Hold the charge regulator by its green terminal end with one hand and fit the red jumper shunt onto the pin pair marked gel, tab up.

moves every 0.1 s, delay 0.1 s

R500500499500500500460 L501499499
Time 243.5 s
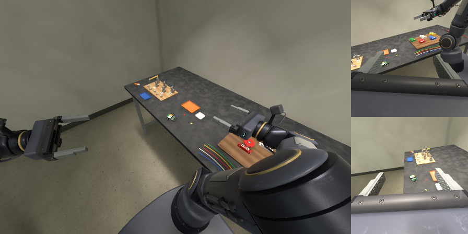C546 R547585341438515577578505562110e529536256 L425580313593515534531521407110e401544226

R499503503500499497460
R496508510500497491460
R490517521500494483500 L500500500
R485526532500490474460
R482532539500486468460
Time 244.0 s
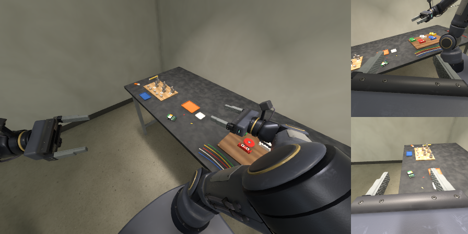C546 R544590347437526573574493567083e531536257 L425580313593515534531521407110e401544226

R481535542500483465460
R481536542499480466460
R481536543499477467468
R482535543499475469500
R482534542498474470500
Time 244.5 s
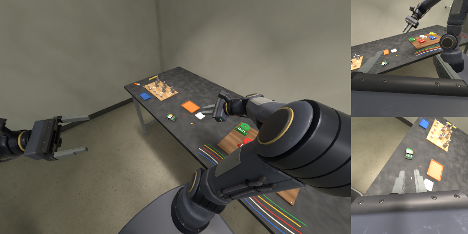C546 R534608368441563550532461586015e541535272 L425580313593515534531521407110e401544226

R481535543497471472500
R482534543496470474500
R482534543495468477500
R482533542494467479500
R483533541493466481500
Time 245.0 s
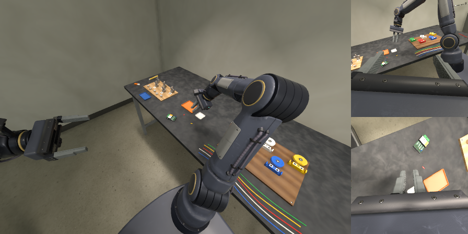C546 R525626391458589517465467588015e551541305 L425580313593515534531521407110e401544226

R483532542491464483500
R485531539490467486500
R486532535490469489500
R489533526492476492500
R492534517494484495500
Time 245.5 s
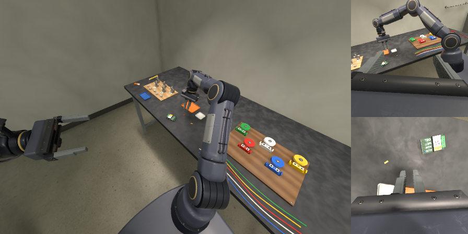C546 R517643411483597482416495554015e543566343 L425580313593515534531521407110e402544225

R497528508497492497500
R499521503
R500512501
hold
hold
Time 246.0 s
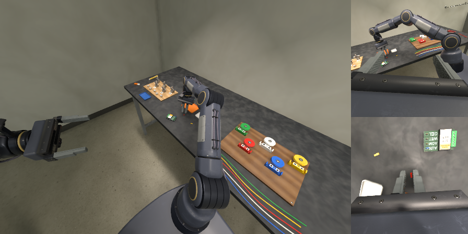C546 R515655415489597476410501544015e536580353 L425580312593515534531521407110e402544225

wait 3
R500498498
hold
hold
R500499498
hold
hold
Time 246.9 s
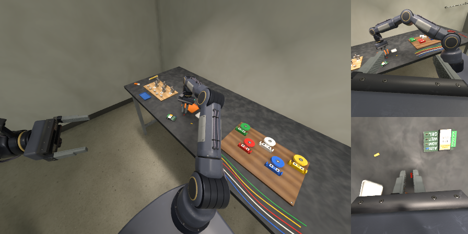C546 R515654415489597477411500545015e536579353 L425580313593515534531521407110e402544225

R500501500
R500504500
R499508500
R499512500500501500500
R499514500
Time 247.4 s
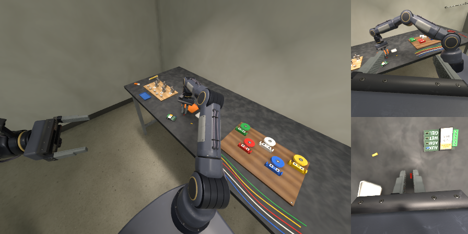C546 R515657415489597477411500545015e536580354 L425580313593515534531521407110e402544225

R500513500
R500510499
R500507499
R500503499
hold
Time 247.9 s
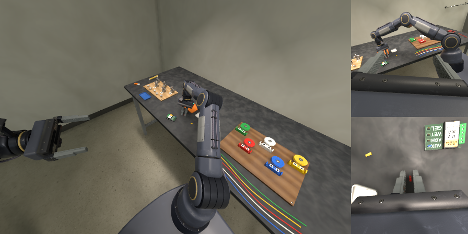C546 R515663415489597476411501545015e536583355 L425580312593515534531521407110e402544225

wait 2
R500499499
R500500499
R500501499
R500501499
R500501499
R500499499
hold
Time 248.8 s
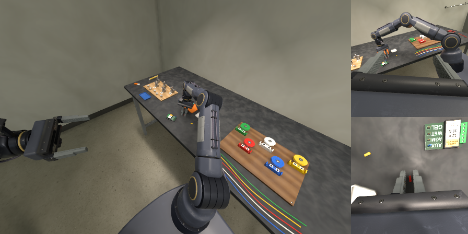C546 R515663415488597477411500546015e536584355 L425580313593515534531521407110e402544226

hold
hold
hold
hold
R500499499500500500485
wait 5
R500493498 L505503501499500501460
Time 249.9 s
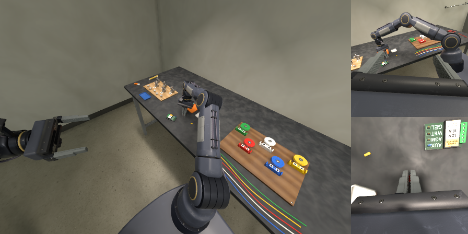C546 R515663415489597476411501546005e536584355 L425580312593515534531521407110e402544225

R500486497 L511507505498499503460
R501476491501502501500 L520513510496499506460
R501472483501504500500 L527518514494499508500
R501475468500508500500 L533521516493498509460
R501483454500512500500 L534522518492497509460
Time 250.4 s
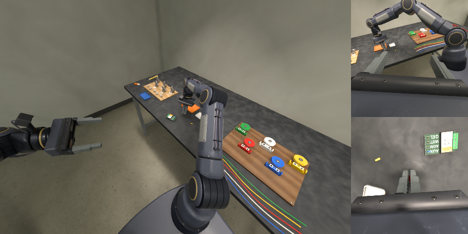C546 R515654411488597478413500549005e538576351 L434586318591526534530517406086e403544227

R502490444500515500500 L534523518492497510460
R502495438500517500500 L534524518492497511460
R502499436499518501500 L534524518492497510465
R502501437499517501500 L533523518493497510500
R502507442499516501500 L534523519493497510500
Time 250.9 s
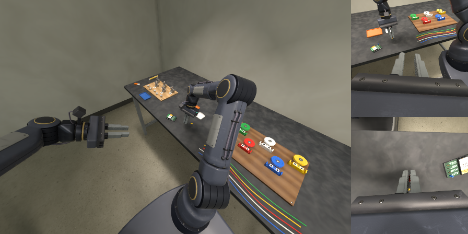C546 R516651381481597483430499572005e545554331 L452599328583545532532509406015e406543234

R501513452499513500500 L533522518493496510500
R501520467499509500500 L533523519493496510500
R501523481 L532522518493496510500
R501520492 L533523519493496510500
R500514497500500500500 L533522518493496510500
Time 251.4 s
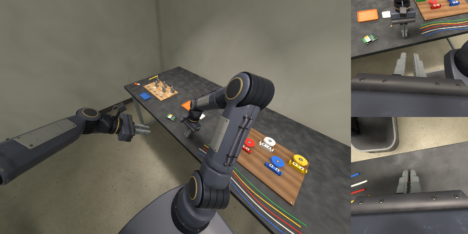C546 R516660364478596485443500582005e548547320 L469610338572563530536503407015e413543247

R500508499 L533521517494496510500
R500505499500500500510 L530519515494496509500
L522515511496497507500
L514510507497498505500
L506504503
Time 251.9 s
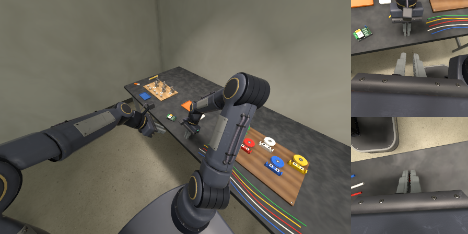C546 R516663363478596485443500582005e547549323 L484621346559576526541499409015e427545261

hold
hold
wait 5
L499499498
hold
hold
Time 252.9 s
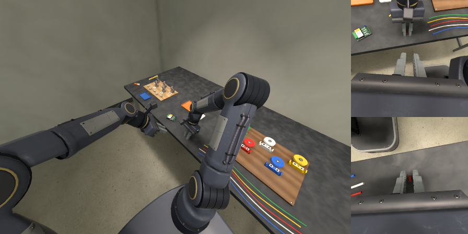C546 R516663363478596485443500582014e547549323 L485621346558577526542499409015e429545262

L500499498
hold
R499499499
R499494499
R499486499
R498477502502498501500
R496472506503494501540
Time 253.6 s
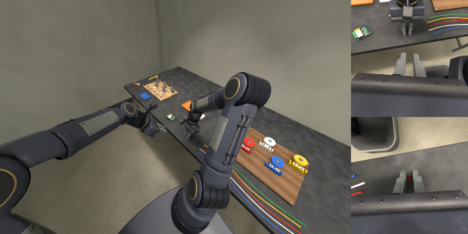C546 R516661363478596485443500582015e547548321 L485621346558577526542499409015e429545262

R492474512506485502540
R488480518508476503540
R485487523511468504540
R482492527513463504540e502508513
R481494529515461504534
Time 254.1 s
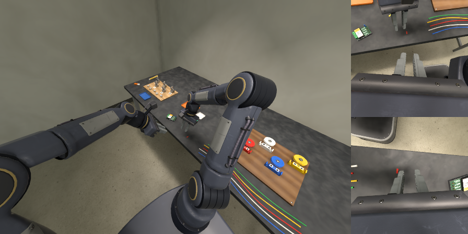C546 R511650371478597489420489559030e547546319 L485621346558577526542499409015e429545262

R481495530515462503500
R480495530515462502500
R480495530515460501500
R481494531515460501500
R480494531515460500500
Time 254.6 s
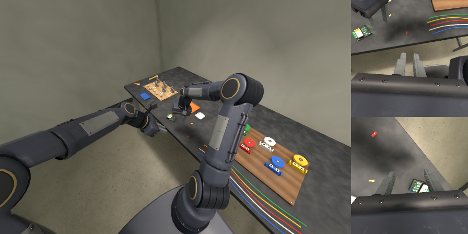C546 R502648387478597499403478490064e547552327 L485621346558577526542499409015e429545262

R481495530515462499500
R480496529515462498500
R482499526514464498500
R483503524513468498500
R486512519510477498500
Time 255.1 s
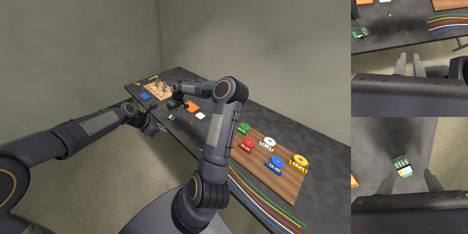C546 R492646403477597508433491426064e544559337 L485621346558577526542499409015e429545261

R488518514506485498500
R492519507503493499500
R496515503
R498508499
hold
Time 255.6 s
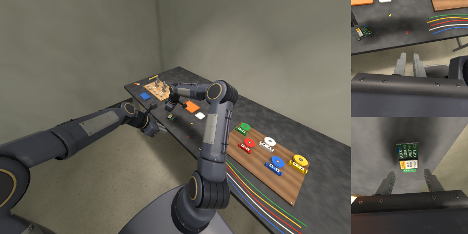C546 R487653410477597512454500411064e541566343 L485621346558577526542499409015e429545261

hold
hold
R500501499500500500492
R499505500
R498509500e501508506
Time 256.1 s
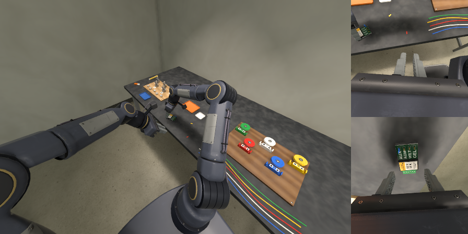C546 R487655410477597512454500411064e541567344 L485621346558577526542499409015e429545261

R497512500
R498513500
R498512500
R498508499
R499505499
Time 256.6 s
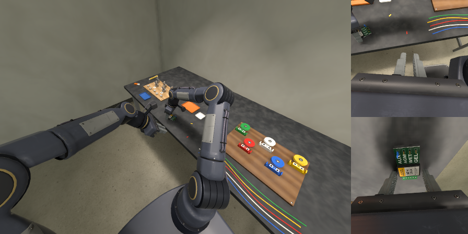C546 R485662411477597512454500411056e541570347 L485621346558577526542499409015e429545261

hold
R500500499
R500499499500500500460
R500499499500500500460
R500499498500500500460
hold
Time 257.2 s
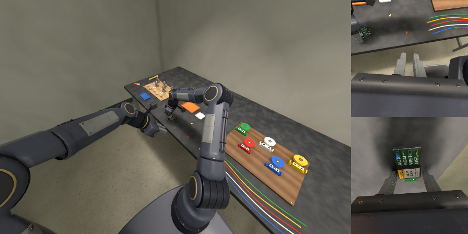C546 R485663411477597512454500411056e541571347 L485621346558577526542499409015e429545261

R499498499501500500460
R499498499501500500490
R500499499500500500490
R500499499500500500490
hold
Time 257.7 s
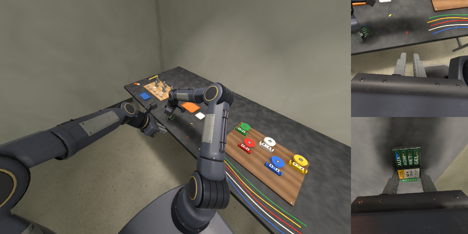C546 R485663411477597512453500411045e541571347 L485621346558577526542499409015e429545261

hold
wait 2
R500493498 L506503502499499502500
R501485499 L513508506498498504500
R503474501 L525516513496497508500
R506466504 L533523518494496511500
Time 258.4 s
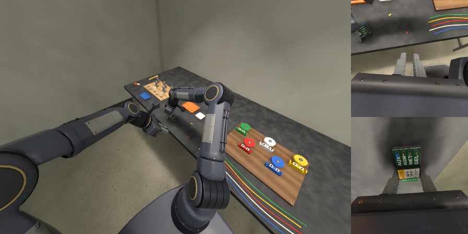C546 R486661411477596512453500411045e541570346 L487623347556579526543499410015e432545263

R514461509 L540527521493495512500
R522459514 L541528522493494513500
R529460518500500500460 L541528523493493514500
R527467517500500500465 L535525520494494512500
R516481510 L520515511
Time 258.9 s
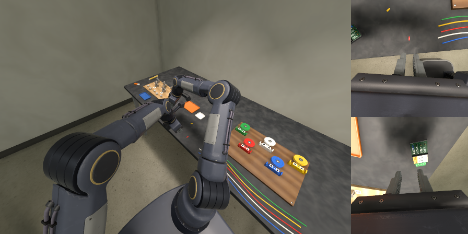C546 R494642417477596512454500411035e544565342 L507636359535592519551498414015e459557278

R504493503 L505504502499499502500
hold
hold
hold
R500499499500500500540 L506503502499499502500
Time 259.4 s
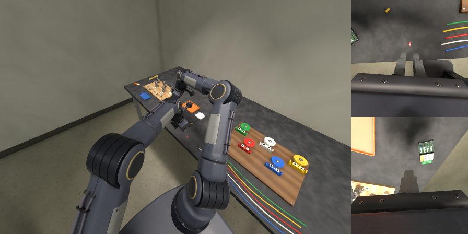C546 R498637420477596512454500411000e544566342 L511640361529594517554498416015e466563281

R500498499500500500540 L511509505499498503500
R500499499500500500540 L517519508498498505500
R500499498500500500540 L517526508498498505500
R499499498500500500540 L513532506
R499499498500500500540 L507532503500499501500
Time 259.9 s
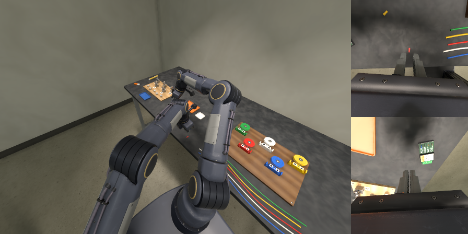C546 R498637420477596512454500411010e544566342 L517647365523596515556499417015e474573285

R499499498500500500539 L502525500
L500517499
L500507499
L500502498
hold
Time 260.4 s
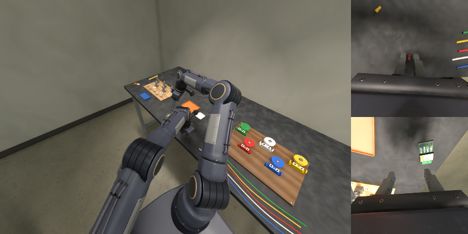C546 R498637420477596512453500411064e544566342 L519659366522597515557500418015e476579288

hold
L500501499
L500503499
L500506499
L500507498
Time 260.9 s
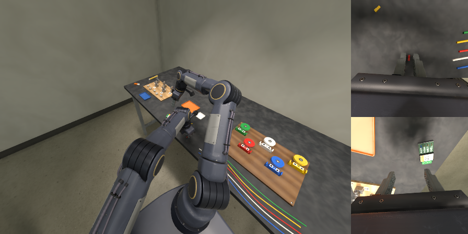C546 R498637420477596512453500411064e544566342 L519660366522597515557500418015e476579288

L499507498
L499504498
L500502499
L500500499
hold
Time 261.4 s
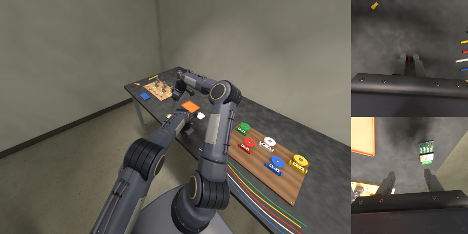C546 R498637420477596512453500411064e544566342 L519663366522597515557500418015e477580289

hold
hold
L500500498
L500501498
hold
L500499499
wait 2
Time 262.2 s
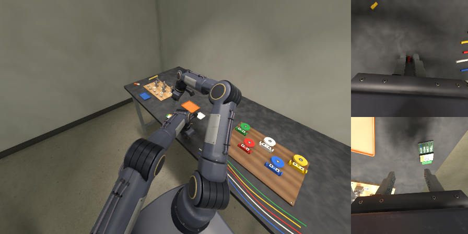C546 R498637420477596512453500411064e544566342 L519663366522597515557500418015e477581289

hold
hold
hold
L499499498500500500485
hold
hold
L500499499
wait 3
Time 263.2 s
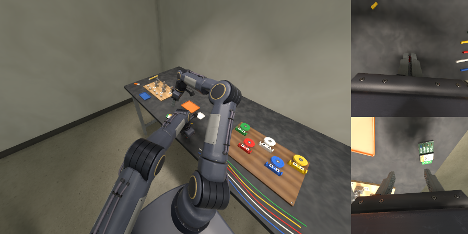C546 R498637420477596512453500411064e544566342 L519663366522597515557500418004e477581289

hold
L500493499
L499486499
L497474500502500499500
R499499498 L493465501504500497500
R494502493500499500500 L487457506508501491500
R488508488500497500500 L479455510513502486500
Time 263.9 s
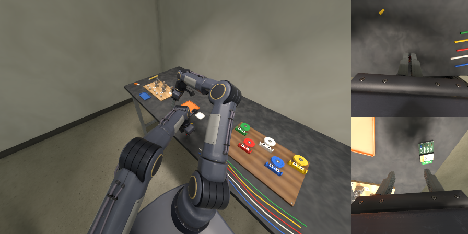C546 R498637419477596512453500411064e544566342 L518654366523596517557501418004e475575287

R479516481500495500500 L471452514518503480500
R474524477500493499500 L467450517522503477500
R476529480500494499500 L464450518523503476500
R482530487500497500500 L466451517522503477500
R490525493 L466452516522503478500
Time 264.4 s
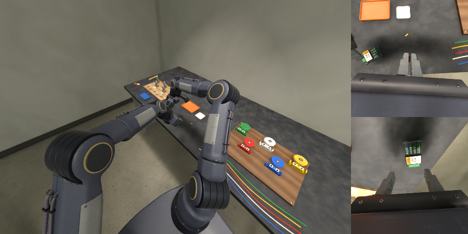C546 R488647412477597510461500408064e542566343 L504630374554572542554508417004e445559281

R495517497 L467454514522502479500
R498507499 L473463510517501484500
L483475506511501489500
L493487503506501494500
hold
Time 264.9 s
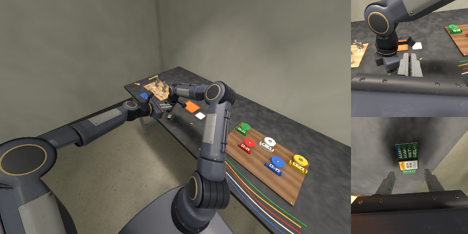C546 R485655410476597510462500408064e541568345 L490610381573537558556517419004e413566280

hold
hold
R500502499500499500492
R499505499
R498509499
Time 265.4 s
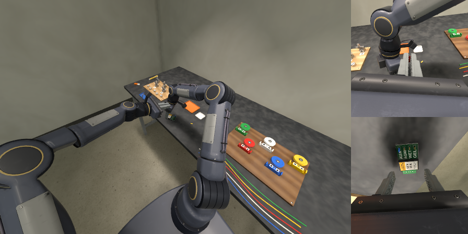C546 R485656410476597509463499407064e541568345 L489609382574534559556517419004e411567280

R497511499
R497513500
R498512500
R499508500
R499504499
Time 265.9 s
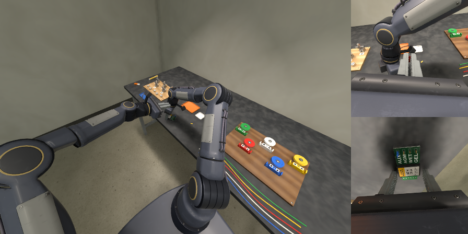C546 R484662411476597509463499407056e540571347 L489609382574534559556517419004e411567280

hold
R499500498
R500499498500500500460
R500499499500500500460
R500499499500500500460
hold
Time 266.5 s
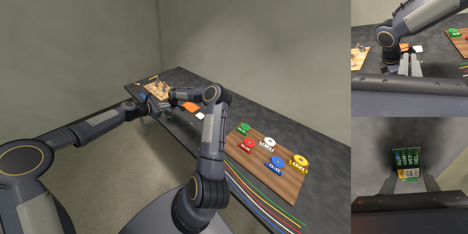C546 R484663411476597509463499407056e540572348 L489609382574534559556517419004e411567280

hold
R500498499501500500460
R500498499501500500490
R500499498500500500490
R500499498500500500490
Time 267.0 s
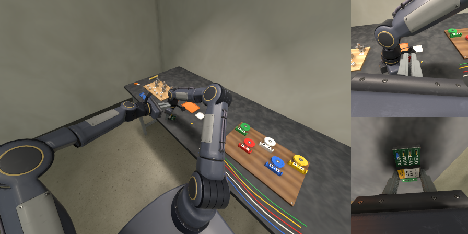C546 R484663411476597509463500407045e540572348 L489609382574534559556517419004e411567280

hold
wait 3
R499493499
R499487499
R499477500
R498469501499502502500
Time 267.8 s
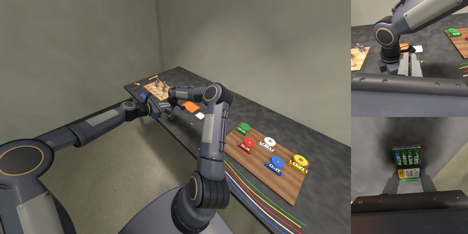C546 R484660411476597509463500407045e540571347 L489609382574534559556517419004e411567280

R495461503496505506500
R491458505493510511500
R488457508489514516500
R486458509487516519500 L499500499
R488467507489513516500 L497503505502498498500
